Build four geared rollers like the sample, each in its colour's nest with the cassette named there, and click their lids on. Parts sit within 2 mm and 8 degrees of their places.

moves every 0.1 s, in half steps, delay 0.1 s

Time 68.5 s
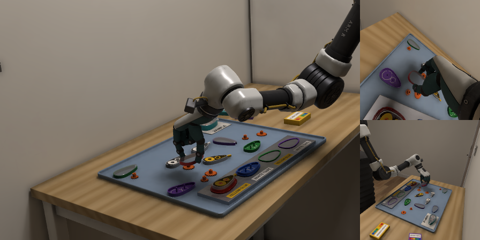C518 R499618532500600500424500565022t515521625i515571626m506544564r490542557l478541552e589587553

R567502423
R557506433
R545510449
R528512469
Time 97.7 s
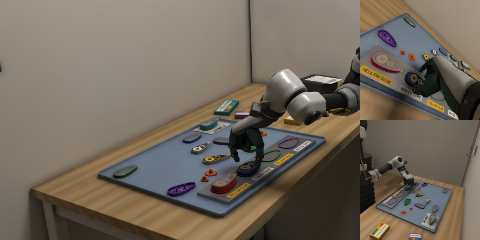C518 R531621536500600500425500566030t515516625i515577625m507544574r490542565l478540558e615590564

R457476481500506500500l501499501
R436486474500510500500r500499501l501499501
R421492467500512500500
R411494463500514500500
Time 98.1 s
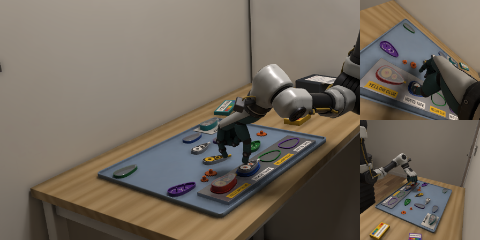C518 R519618531500600500429500570030t515516625i515577625m507544574r490540566l479539559e603590556

R406494461500514500500
R405496463500514500500
R411500465501514501500
R416500465501514501500
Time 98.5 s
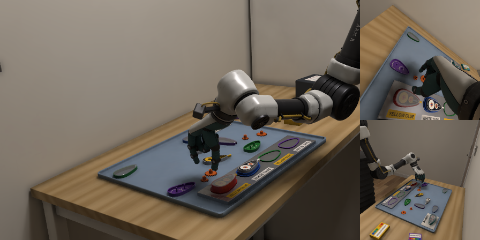C518 R500618524500600500436500577030t515516625i515577625m507544574r490540566l479539559e586587541

R429502469501512501500
R447504476499508501500
R470506488499504501500
R489500494
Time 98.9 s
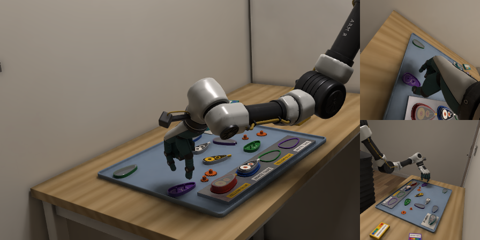C518 R488619519500600500441500581030t515516625i515577625m507544574r490540566l479539559e576581532

hold
R503496500
hold
R503500500
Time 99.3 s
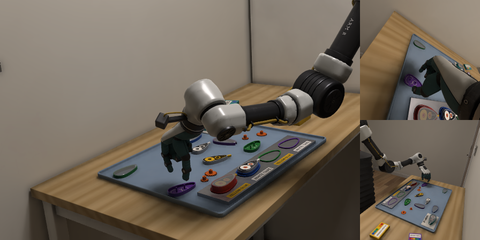C518 R487619519500600500441500581030t515516625i515577625m507544574r490540566l479539559e576581531

R504514501
R504530501500502500500
R503538503
R501536501
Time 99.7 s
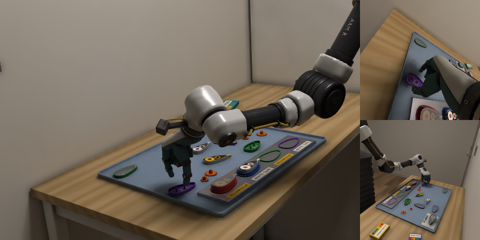C518 R487625519500600500442500581030t515516625i515577625m507544574r490540566l479539559e576581531

R503528500
R503518500t500506499i500496500
R503508500
Ri500496500
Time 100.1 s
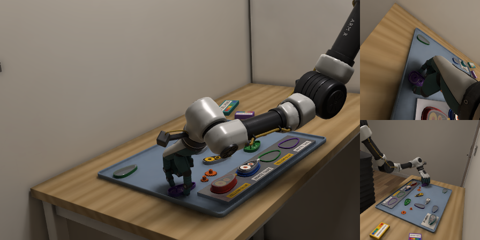C518 R487630520500600500442500581025t515519624i515576625m507544574r490540566l479539559e577581531

Rt500504500i500496500
Ri500495500
Rt500503500
Rt500498500i501498500
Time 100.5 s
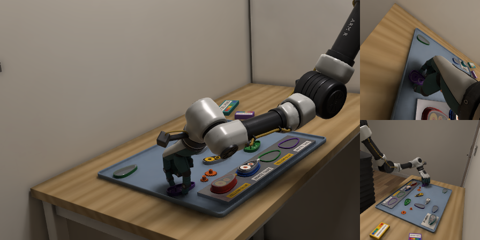C518 R487630520500600500442500581022t515522624i514575625m507544574r490540566l479539559e577581531

Rt500503499i501495499m500500499r500500499
Rt500506499i501492499m500500497r500500497l500500497
R503498497
R504484499m500500497r500500497
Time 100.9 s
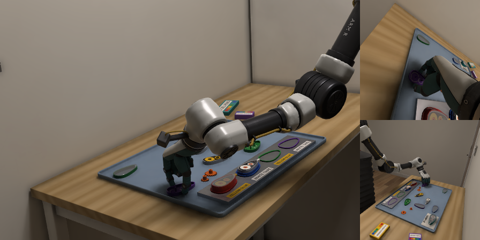C518 R487630520500600500442500581021t515523624i515574625m507544572r490540564l479539557e577581531

R504470499m500500497r500500497l501501498
R503460500t501506499i501493499m500500497r500500497l501501498
R504458501500498500500t501507499m500500497r500500497l501501498
R517460506500494500500m500500497r500501497l500500498
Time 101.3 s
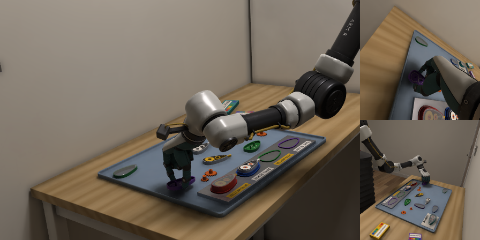C518 R488624519500600500442500581021t515523624i515573625m507544568r490540561l479540555e577581531

R535464512500490500500
R561470524500486500500m500500497l500501498
R581476532500482500500
R594486536500476500500m500501498r499501499
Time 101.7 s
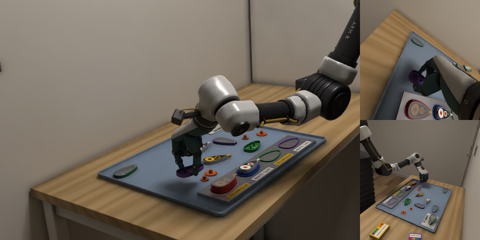C518 R498618524500600500434500575021t515523624i515573625m507544565r491541558l479541552e585586541

R601490537500474500500
R604494540500474500500
R601496537500476500500
R596500536501476499500
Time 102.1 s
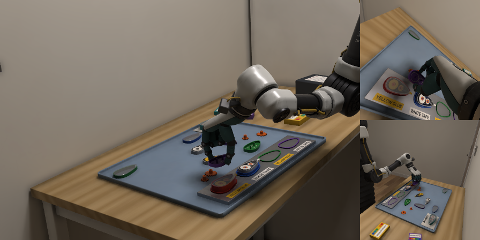C518 R519617532499600500422500562021t515523624i515573625m507545564r490541558l479542552e604589560

R589502532501478499500
R571504525500482500500
R548504517500488500500
R524502507499494499500
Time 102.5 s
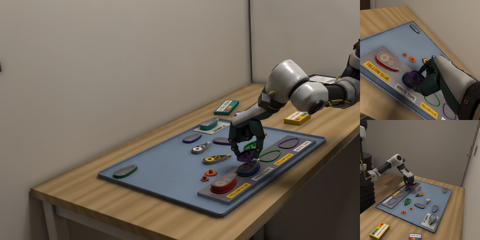C518 R534618537499600500414499552021t515523624i515573625m507545564r490541558l479542552e618587572

hold
hold
hold
hold
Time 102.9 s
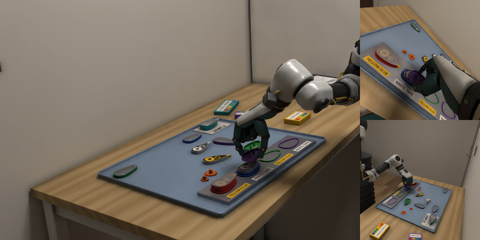C518 R535618538500600499414500551021t515523624i515573625m507545564r490541558l479542552e619586574

R501498499 B496500497
B484499488
B468498477
B455498467
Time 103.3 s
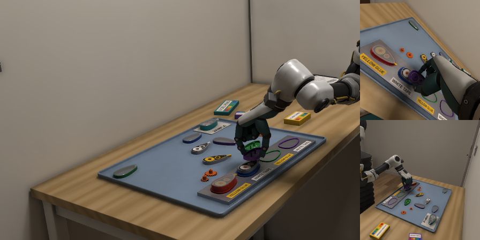C518 R540619545501600500416501554021t515523624i515573625m507545564r490541558l479542552e626586580

B448499462
B448499462
B454498467
B467499476
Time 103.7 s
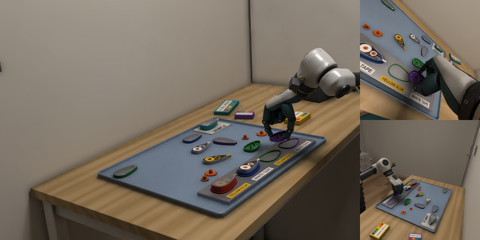C518 R564618572499600499422500563021t515523624i515573625m507545564r490541558l479542552e651586595

B484500487
hold
hold
R497500497503500500500
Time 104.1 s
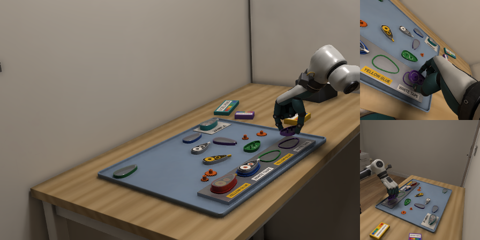C518 R566619575500600499423501564021t515523624i515573625m507545564r490541558l479542552e655587596

hold
hold
hold
hold
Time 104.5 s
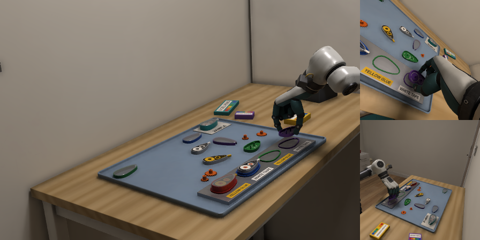C518 R567618576500600500423500564021t515523624i515573625m507545564r490541558l479542552e656586597

hold
R497514497
R499528499500498500500
R501530499
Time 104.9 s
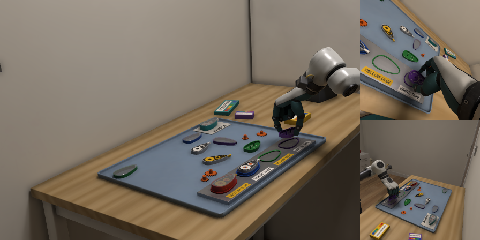C518 R567622576500600500423500564021t515523624i515573625m507545564r490541558l479542552e657586597

R501522499
R501512499
hold
hold
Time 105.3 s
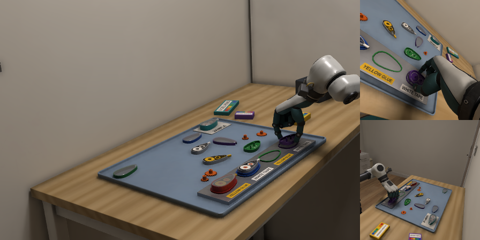C518 R567625576500600500423500564021t515523624i515573625m507545564r490541558l479542552e658586596

hold
R501500499
R500500500
R500502500
R499504499
R500506497
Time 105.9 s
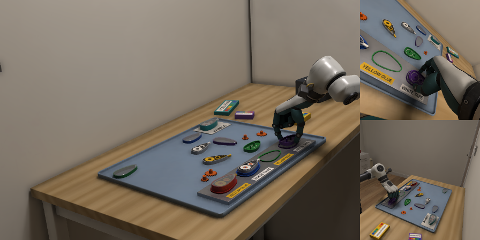C518 R567626577500600500423500564021t515523624i515573625m507545564r490541558l479542552e658586596

hold
R500500497
hold
hold
hold
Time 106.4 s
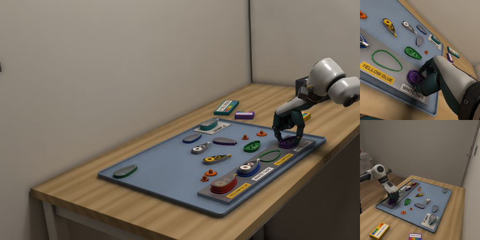C518 R567627576500600500423500564021t515523624i515573625m507545564r490541558l479542552e659586596

Rt500503500i500497500
Rt501500500i500499500
R500498497t500498500i500502500
Rt500496500i500504500
Rt499492500i500507500m500499503r500500502l500499502
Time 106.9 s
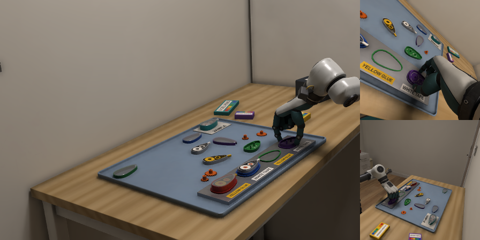C518 R567627576500600500423500564024t515521624i515575626m507545564r490541558l479542552e659586596

Rt500493500i500505500m500499506r500498503l500498504
Rm500500506r500499506l500499503
Rm500500506l500500503
R500488497m500500505l500500503
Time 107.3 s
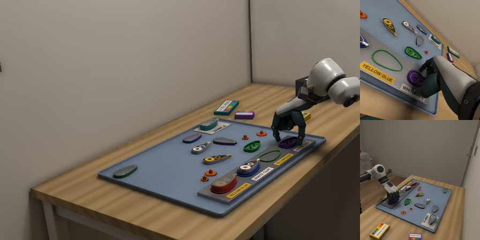C518 R567627576500600500423500564033t515514624i515580626m507544571r490540563l478540556e659586596

R500472497r500500502l500500502
R494462509501504499500r500500502
R486462526501510499500l501500501
R474470553500518500500t500512500i500488500l501499502
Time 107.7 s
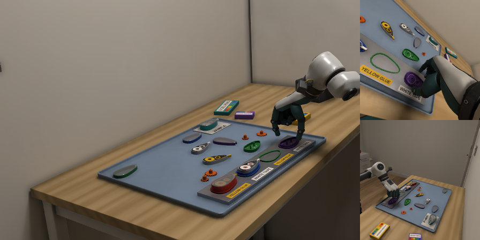C518 R566621579500600500425500566033t515514624i515580626m507544574r490540565l478540558e655585600

R461478580500528500500
R454486598500534500500t500511500i500487500
R451494601500536500500t500510500
R457500589501532499500t499503500i500494500
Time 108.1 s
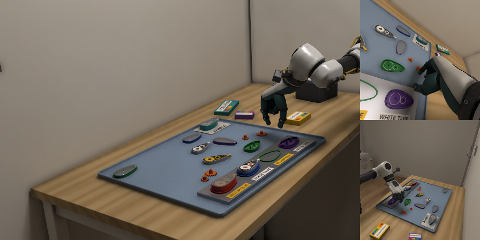C518 R557618597500600500441500581013t515527625i515566626m507544574r490540566l479539560e639567624

R467502568501524499500t499503500
R479502538501516501500t500502499i501495499
R493500516t501507498i501492498m500500497r500500498l500500498
Rt500502500i500500499m499500500r500500501l501500500
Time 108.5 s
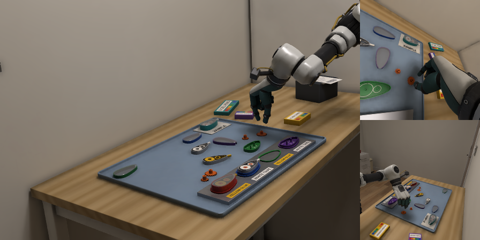C518 R552619607500600500452500588006t515531624i516560625m507544573r490540566l479539559e632558630

R500498497i500502501r500500501
Ri499504501m500500502r500500501l500500501
hold
R500500497
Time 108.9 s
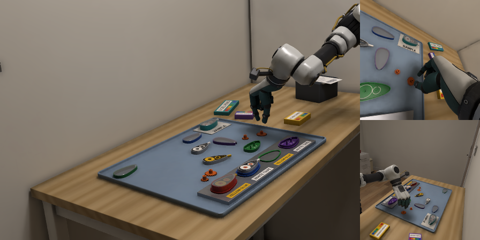C518 R552619607500600500451500587007t515531624i515562625m506544574r490540566l479539560e632559630

R500512497
R501528496
R501534496500498500500
R501534499
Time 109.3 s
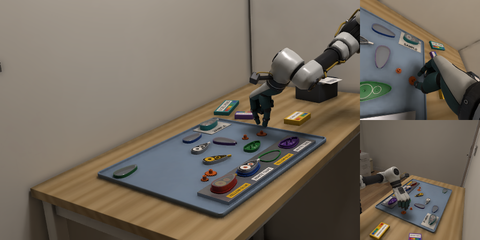C518 R553624607500600500451500587007t515531624i515562625m507544574r490540566l478539560e635565625

R500526500
R500518497t500506500i500495500
R500508497
Rt500506500
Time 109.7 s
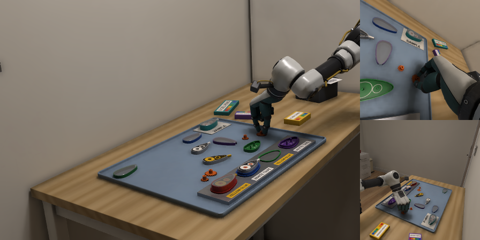C518 R553629607500600500451500587002t515535625i516559626m507544574r490540566l478539560e637569622

Rt500503499i500497499
Rt501505498i501494498m500500497r500500497l501500498
hold
Rt501506498i501494498m500500497r500500497l501500497
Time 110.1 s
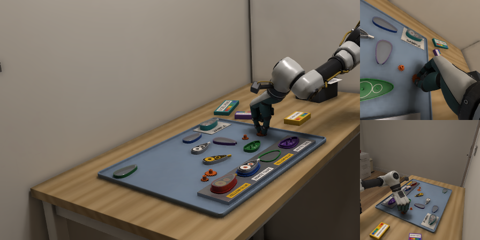C518 R553629607500600500451500587000t515536624i516558625m507544572r490540564l479539558e637569622

Rm500500497r500500497
R500490497m500500497r500500497l500500498
R500476497m500500497l500500498
R503462491500498500500
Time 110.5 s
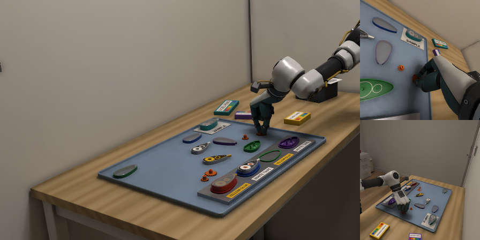C518 R552627607500600500451500587000t515536624i516557625m507544569r490540561l479539555e636567623

R508454477500494500500m500500497r500501498l500501498
R517454457500488500500
R525464438501482499500
R530478421500476497500
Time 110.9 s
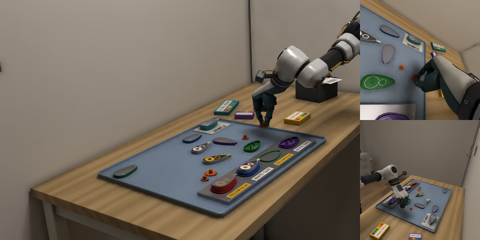C518 R556619600500600500444500583000t515536624i516557625m507544566r490541559l478540554e637566624

R533490412499474499500
R533496412500474500500
R533502415500474500500
R528506426500478500500
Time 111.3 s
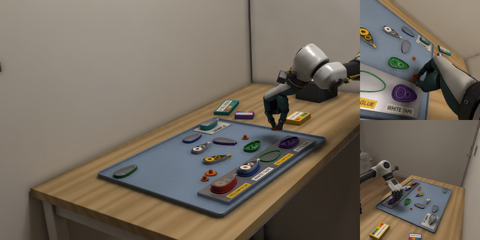C518 R562618583500600500430500571000t515536624i516557625m507544566r490541559l478540554e648582605

R521512445500484500500
R512514467500490500500
R504514484
R501508496
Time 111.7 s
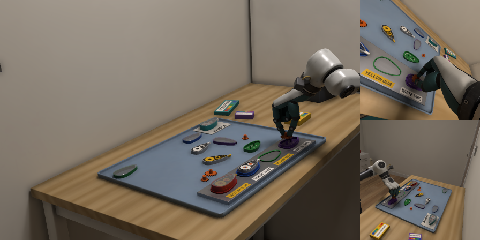C518 R565621575500600500424500565000t515536624i516557625m507544566r490541559l478540554e655587594

hold
hold
R500498497
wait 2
R501500499
R501502499
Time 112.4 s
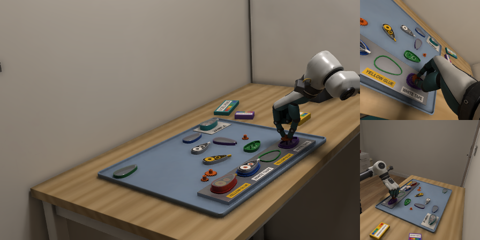C518 R565622575500600500424500565000t515536624i516557625m507544566r490541559l478540554e655587594

R501504499
R501504499
R501506499
R500508497
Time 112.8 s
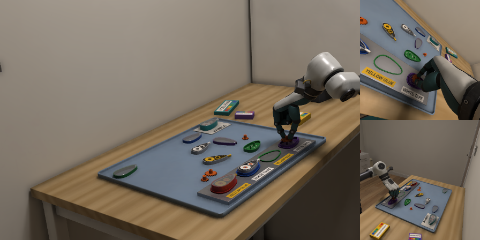C518 R566623575500600500424500565000t515536624i516557625m507544566r490541559l478540554e656587594

R500508497
R499506499
R499504499
hold
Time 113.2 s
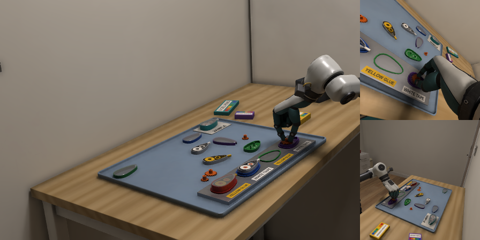C518 R565625575500600500424500565000t515536624i516557625m507544566r490541559l478540554e656588594

hold
hold
Rt500503499i500497499
Rt501500500i500499500
Rt500498500i500502500
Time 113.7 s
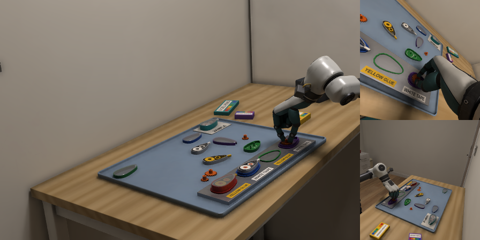C518 R565625575500600500424500565000t515536624i516557625m507544566r490541559l478540554e656588594

Rt500496500i499504500
Rt500494500i499507500m500500502r500500502l500500502
Rt500494500r500500503l500499502
Rr500500504l501498503
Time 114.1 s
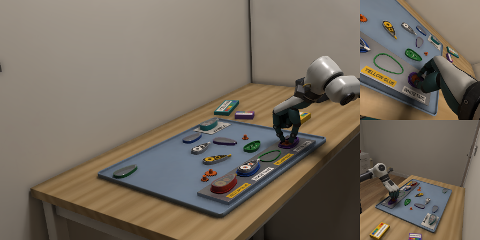C518 R565625575500600500424500565007t515531624i515562625m507544567r490541560l478540555e656588594

Rm500500502r500501503l501499503
R501488499r500500502
R501474499m499500502r500500502
R494466503m499500502l500500502
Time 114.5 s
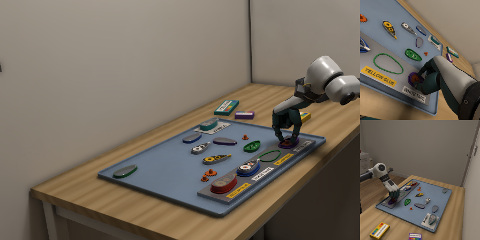C518 R565624575500600500424500565011t515528624i515565625m507544569r490541564l479539558e656587594

R482468513m500500502r500500502
R465476530t500502500i500498500m500500504
R448484547t501506499i501493499m500500501r500500499l500501499
R438492560t500501500i500498500m500500503r500499500l500501500
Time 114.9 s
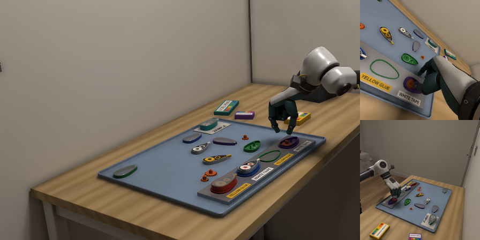C518 R561618580500600500424500565010t515529624i515564625m506544572r490541566l479539559e647582606

R430494566t500505499i501495499m500500499r500500499l500500499
R430498566t500499500i499500500m500500502r500500501l500500501
R431500564t500504499i500495499m500500499r500500499l500500499
R444502554t500499500i499500500m500500501r500500501l500500501
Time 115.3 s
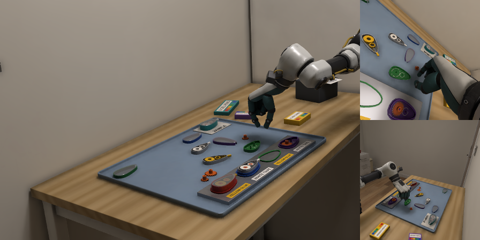C518 R547618593501600500424501565004t515533623i516560625m506544573r490540565l478539559e633568622

R458504540t500499501i500503501m500500501
R475504523
R489500509
hold
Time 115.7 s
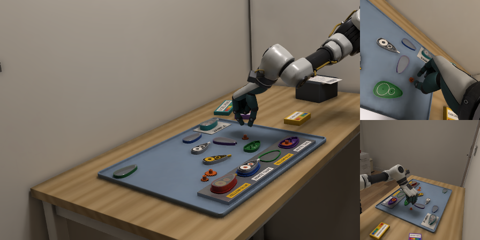C518 R539620601501600500424501565006t515532624i516562626m506544574r490540566l478539560e629564624

hold
hold
R500514497
R500530497
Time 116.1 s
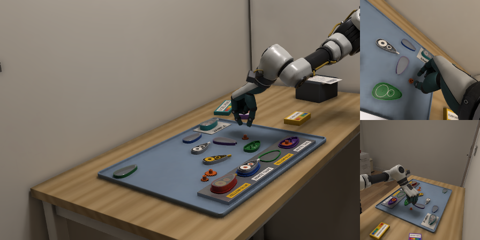C518 R539620601500600500424500565006t515532624i516562626m506544574r490540566l478539560e629565623

R501538499
R501534499
R501526499
R500516497t500505500i500494500
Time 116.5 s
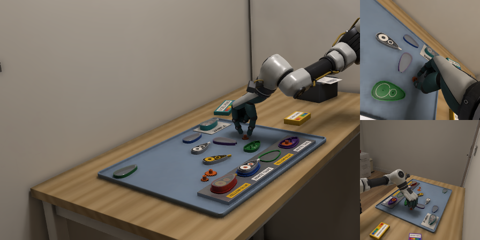C518 R539628601501600500424500565006t515532624i516562626m506544574r490540566l478539560e632571618

R501508499
R500502497t500505500
Rt500503499i501496499
Rt500505498i501494498m500500497r500500497l501500498
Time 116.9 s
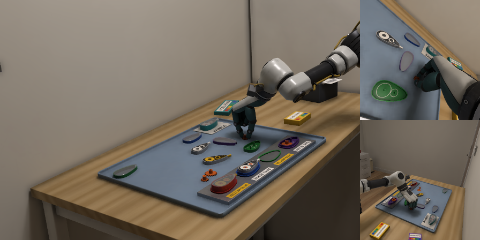C518 R539629601500600500424500565000t515535625i516558626m506544574r490540566l478539560e632572617

hold
Rt501507498i501493498m500500497l501500497
Ri501494498m500500497r500500497
R501490499m500500497l500500498
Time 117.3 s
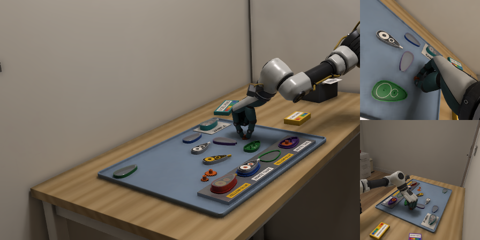C518 R539629601500600500424500565000t515536624i516557626m506544571r490540563l479539557e632572617

R501476499t501506499m500500497r500500497l500500498
R507460493
R520450483500502500500m500500497r499501498l500501498
R539452471500506500500
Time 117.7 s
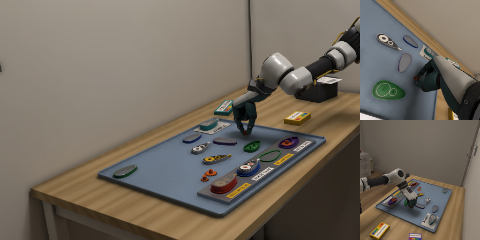C518 R540623600500600500425500566000t515536625i516557626m507544568r490540560l479540555e631568621

R558462458500508500500
R572476447500510500500
R580490441500512500500
R580498441501512499500
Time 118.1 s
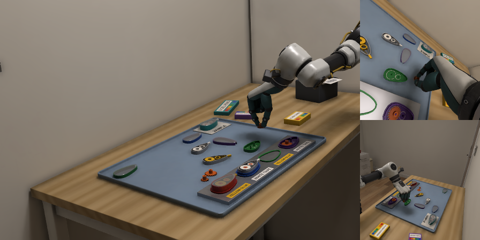C518 R554618590500600500429500571000t515536625i516557626m507544566r490541559l478540554e640574617

R577502444501512499500
R566506450500510500500
R549514461499508499500
R529516476
